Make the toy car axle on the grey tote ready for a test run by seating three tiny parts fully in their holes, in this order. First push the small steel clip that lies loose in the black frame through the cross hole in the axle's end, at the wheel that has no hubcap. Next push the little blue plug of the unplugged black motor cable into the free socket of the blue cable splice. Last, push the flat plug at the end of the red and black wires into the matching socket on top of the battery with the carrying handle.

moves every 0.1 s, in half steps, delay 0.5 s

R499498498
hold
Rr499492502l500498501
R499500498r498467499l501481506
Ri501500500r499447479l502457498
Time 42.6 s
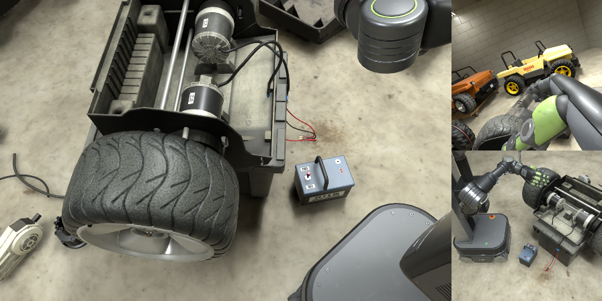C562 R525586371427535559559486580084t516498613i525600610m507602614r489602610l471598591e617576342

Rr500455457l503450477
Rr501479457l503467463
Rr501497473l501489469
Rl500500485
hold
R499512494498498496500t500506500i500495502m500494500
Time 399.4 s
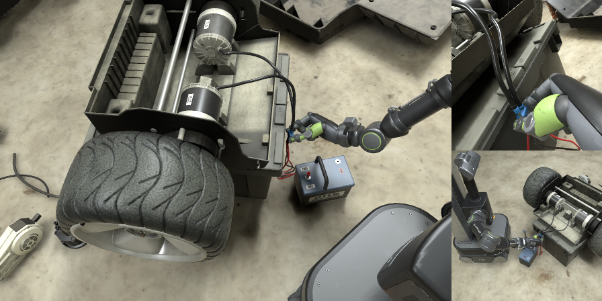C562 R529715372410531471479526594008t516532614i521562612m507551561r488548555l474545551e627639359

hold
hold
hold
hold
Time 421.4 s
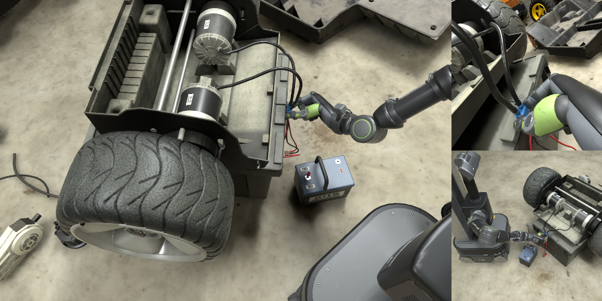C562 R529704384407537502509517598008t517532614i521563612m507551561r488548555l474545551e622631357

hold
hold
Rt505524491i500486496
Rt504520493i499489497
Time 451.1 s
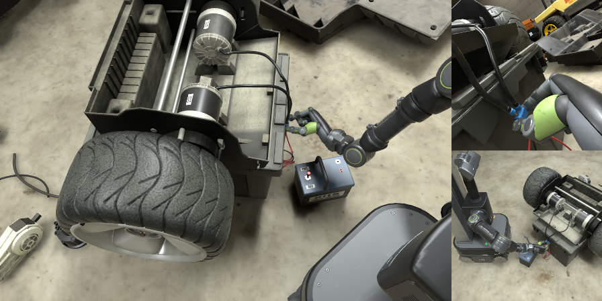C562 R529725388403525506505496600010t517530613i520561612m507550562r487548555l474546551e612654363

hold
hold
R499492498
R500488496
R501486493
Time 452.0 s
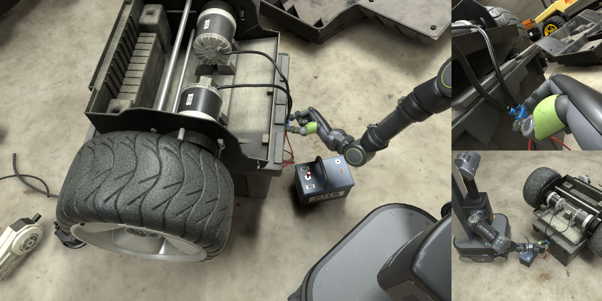C562 R529724387403525506505496600010t517530613i520561612m507550562r487548555l474546551e613653363

R504488496
R504492498
hold
hold
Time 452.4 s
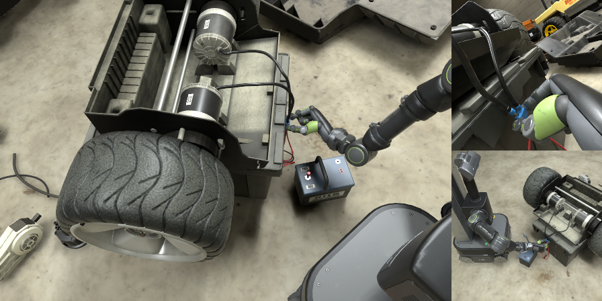C562 R529722386403525506505496600010t517530613i520561612m507550562r487548555l474546551e615651363

R500496491
R501496484
R501496479
R501496479
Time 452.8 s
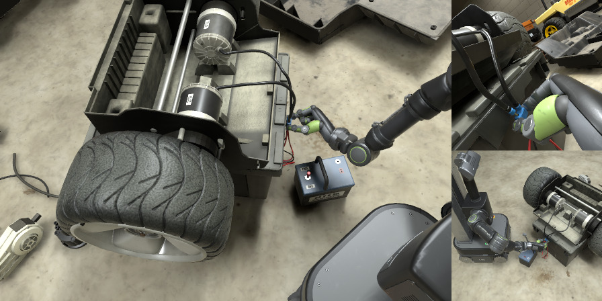C562 R530720386403525506505496600010t517530613i520561612m507550562r487548555l474546551e616651363

R498496479
R498498479
R500498478
R501498479
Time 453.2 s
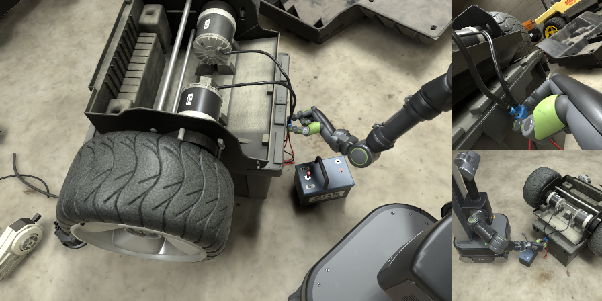C562 R530720383403525506505496600010t517530613i520561612m507550562r487548555l474546551e616650363

R501498479
R501500479
R500500478
R499498480
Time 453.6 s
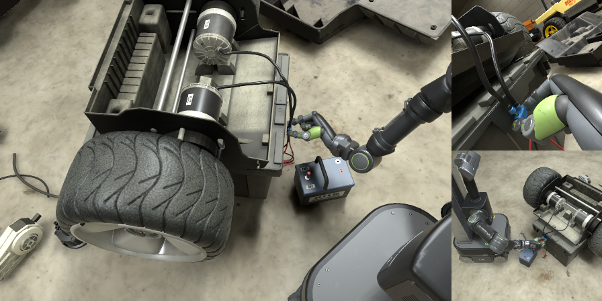C562 R530719379403525506505496600010t517530613i520561612m507550562r487548555l474546551e615651363

R500498487
hold
hold
hold
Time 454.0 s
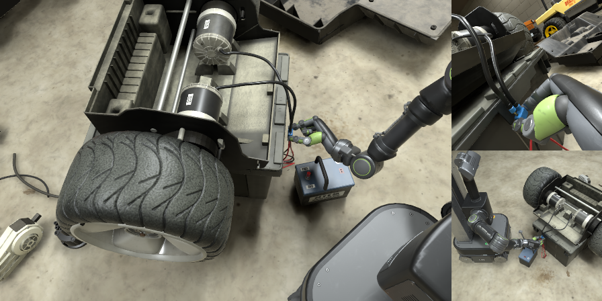C562 R530719375403525506505496600010t517530613i520561612m507550562r487548555l474546551e615651363

R500498500
R501498502500498500500
R504498504498492496500
R508498507495486494500
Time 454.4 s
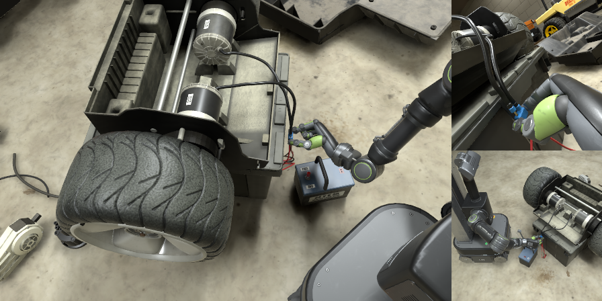C562 R530719373403525506505496600010t517530613i520561612m507550562r487548555l474546551e614652363

R513498509491480491500
R516498510490476489500
R516498510488474490500
R513498509491474491500e545480486
R512498510492472493500e538488487
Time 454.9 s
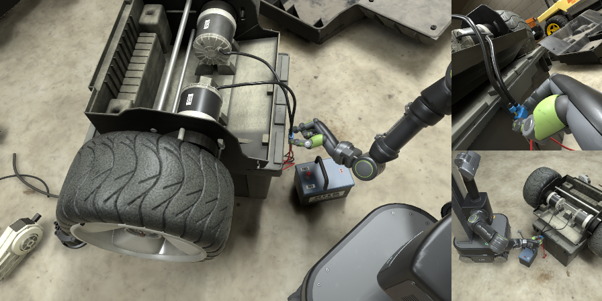C562 R531719374404527501500497600010t517530613i520561612m507550562r487548555l474546551e617650363

R507498510496472497500
R504500507498470501500
R501500506498470501500
R501500506498470501500
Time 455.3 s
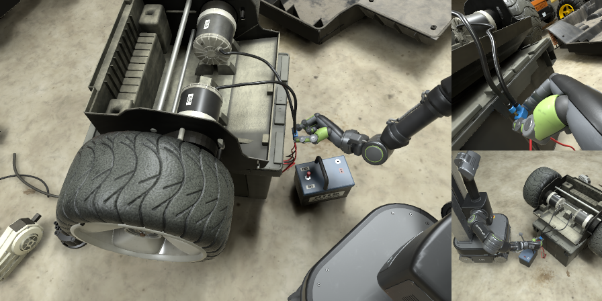C562 R534719375407532483483505598010t517530613i520561612m507550562r487548555l474546551e625644360

R501498506501470502500
R502500504499470503500
R500500504499470503500
R500500504499470503500
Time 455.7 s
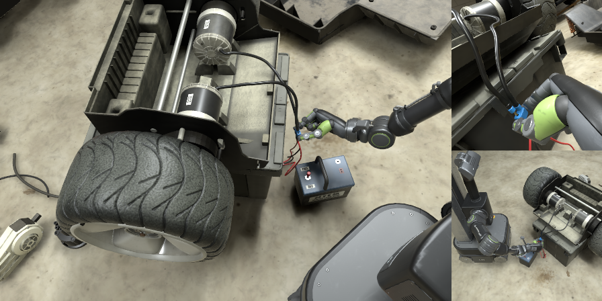C562 R535720377413532464464508593010t517530613i520561612m507550562r487548555l474546551e628644359

R498498505499468503500
R500498504499468503500
R499500503498470501500
R499500503497470499500
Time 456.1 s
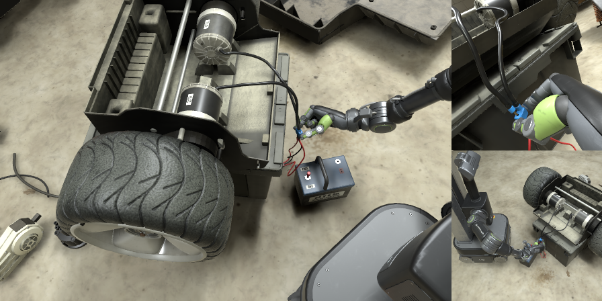C562 R536720377421531446446508584010t517530613i520561612m507550562r487548555l474546551e622643361

R496500502496470500500
R496500502496470500500
R496500502496472500500
R496498502496472500500
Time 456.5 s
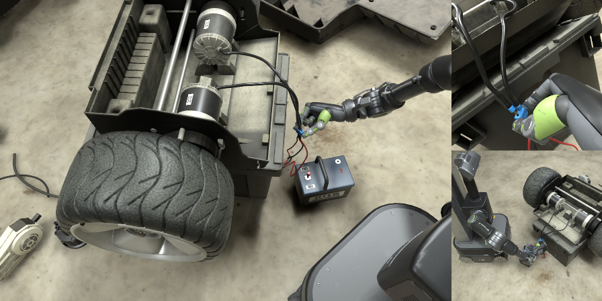C562 R536720378434529430429507570010t517530613i520561612m507550562r487548555l474546551e613644362

R496498500496470500500
R496500500496470500500
R496500500496470500500
R496500500496472500500
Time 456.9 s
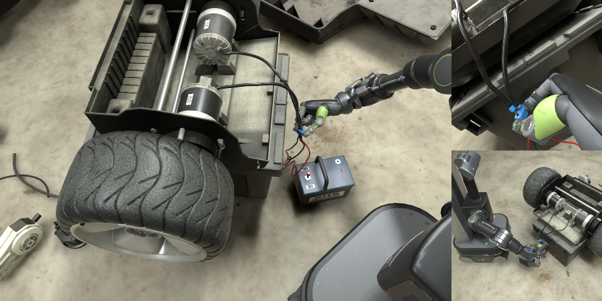C562 R536720378450527418416510554010t517530613i520561612m507550562r487548555l474546551e605648363

R496498500497474499500
R496500500497478499500
R497498499498486501500
hold
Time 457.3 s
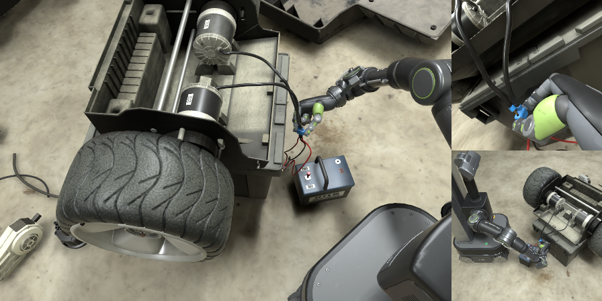C562 R536720378468524408407511535010t517530613i520561612m507550562r487548555l474546551e597656362

R500498500500498500500
hold
hold
hold
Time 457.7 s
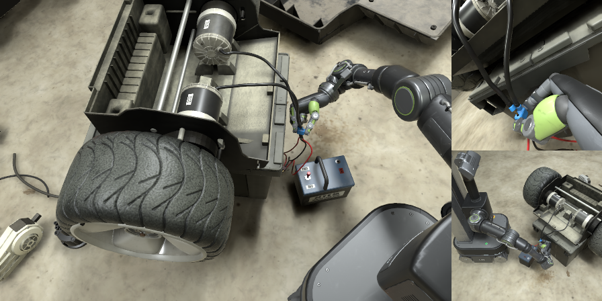C562 R535720378482522404403512521010t517530613i520561612m507550562r487548555l474546551e593664361

hold
R501502502
R500504504
R500506509
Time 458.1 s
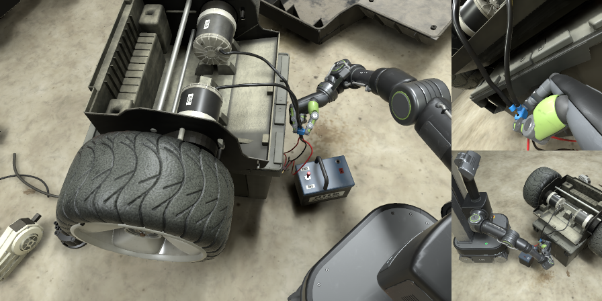C562 R535720378484522404403513519010t517530613i520561612m507550562r487548555l474546551e592667360

R499504512
R501504511
R500504509
R499504507
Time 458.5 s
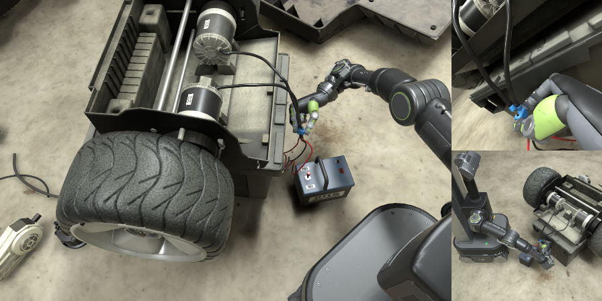C562 R535721379484522404403512519010t517530613i520561612m507550562r487548555l474546551e592667360

Re502556477
hold
hold
hold
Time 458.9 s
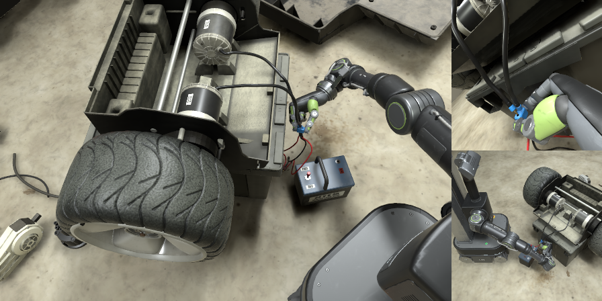C562 R535722381484522404403512519010t517530613i520561612m507550562r487548555l474546551e592676358

hold
Re501516493
R500496500e500532487
R500498500e500532487
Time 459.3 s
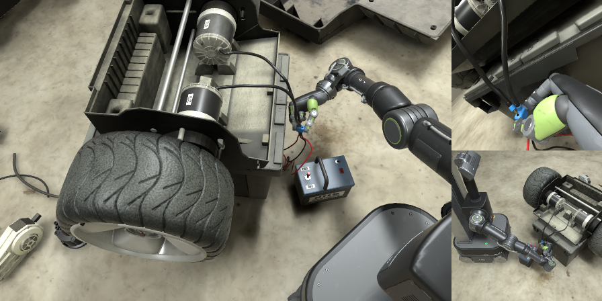C562 R535723382484522404403512519010t517530613i520561612m507550562r487548555l474546551e592683355

Re500520496
R500500500e500508500
Rt502521492i502484494e500502500
R500498500
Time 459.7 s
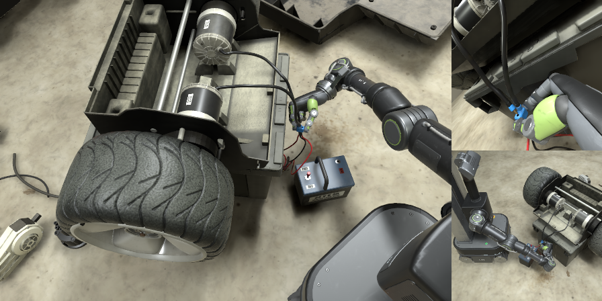C562 R535723381484522404403512519010t517530613i520561612m507550562r487548555l474546551e592684354

hold
hold
hold
hold
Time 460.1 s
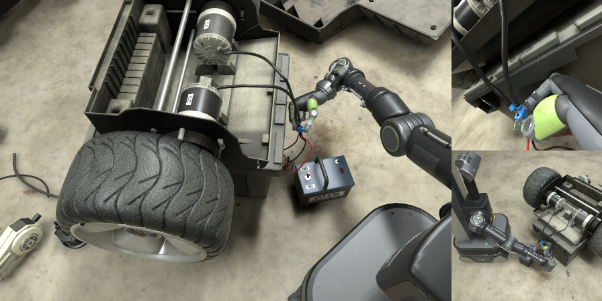C562 R535723382484522404403513519010t517530613i519561612m507550562r487548555l474546551e592689353

hold
hold
hold
hold
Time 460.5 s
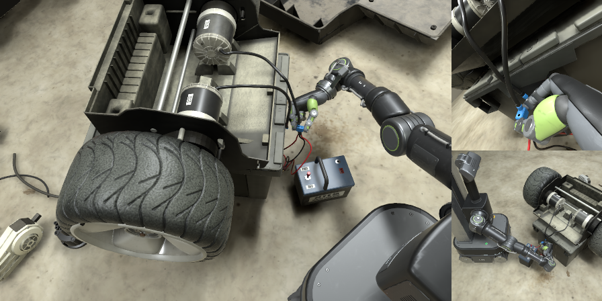C562 R535723382484522404403512519009t515531613i519562612m507550562r487548555l474546551e592688353

Re498504501
Re498506501
R500498500e496506502
Re499504503
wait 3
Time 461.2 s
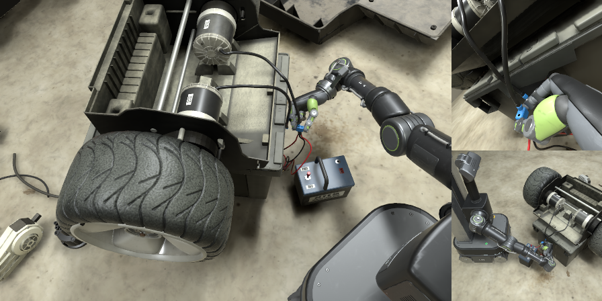C562 R535723382484522404403512519009t515531613i519562612m507550562r487548555l474546551e592689353

Rt505520493i503482494
R497498499501498502500
R496498496e496486509
R495498494501496502500e496478511
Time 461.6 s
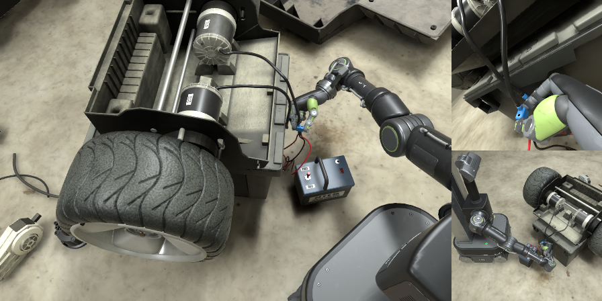C562 R535723382484522404403512519009t515531613i519562612m507550562r487548555l474546551e592689353

R496500493e496468518
R500498496500498500500e496450522
R505498497e497448517
R511500499501504497500e497452517
R513498500
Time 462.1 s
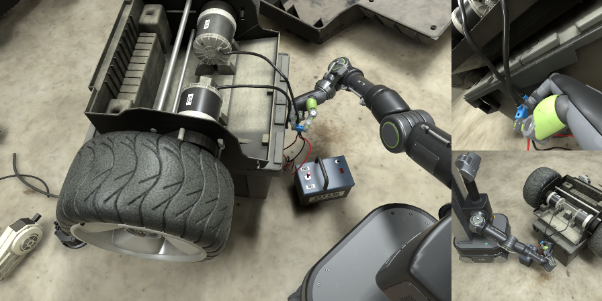C562 R535723382485522404402512518009t517531613i519562612m507550562r487548555l474546551e591687354

R511498499
hold
hold
hold
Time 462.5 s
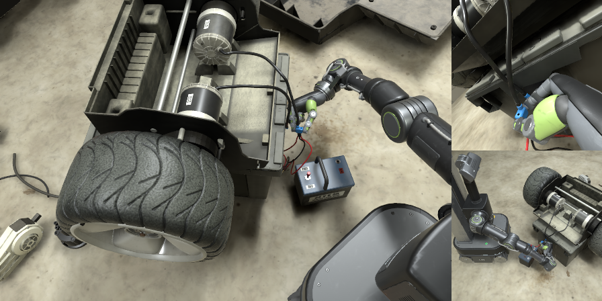C562 R535723381485521403402512518009t517531613i519562612m507550562r487548555l474546551e590677358

R499496498
Re498490501
Re497488504
R500498500e498488505
Rt502520493e499488507
hold
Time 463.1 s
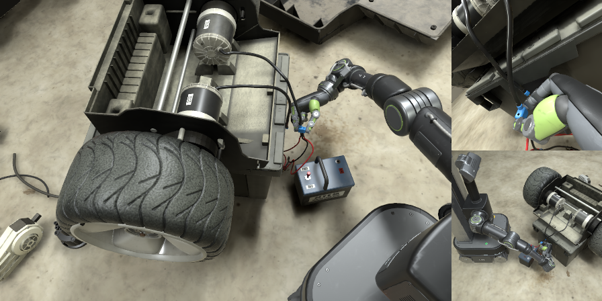C562 R537723381484522404403512519009t517531613i519562612m507550562r487548555l474546551e591674359

Re502494504
R500496500500500500500e501496502
Re502500499
Re502500499
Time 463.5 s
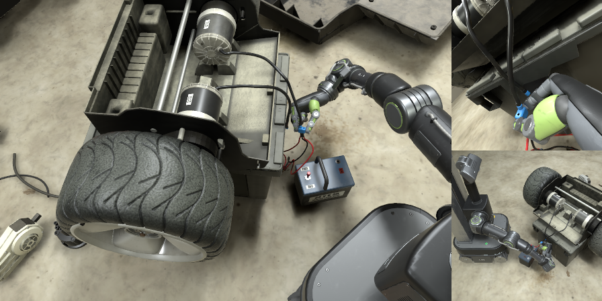C562 R537723381484522404403512519009t517531613i519562612m507550562r487548555l474546551e590672360

R499498498e504502498
Re505504497
R502500499e501506497
Re502504499
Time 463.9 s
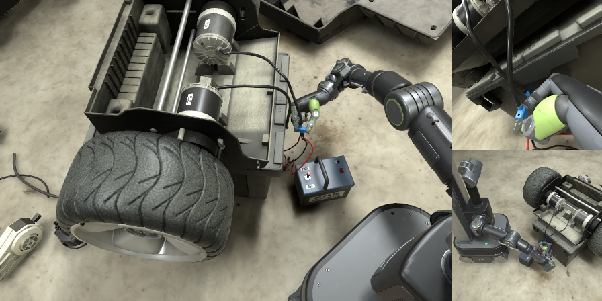C562 R537723381484522404403512519009t516531613i519562612m507550562r487548555l474546551e590671360

hold
hold
hold
R498502501
